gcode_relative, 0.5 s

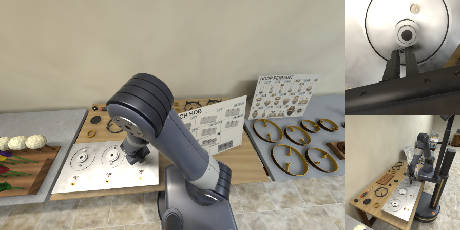R 218 309 79, 0 0 -100, 54 -84 0, 12. Base. Camera 13 149 778, 59 -5 -81, -9 -100 0

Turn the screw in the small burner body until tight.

G91 G1 X-1.2 Y4.1 Z-0.1 A0.1 B-0.4 C-36.3 S5.6
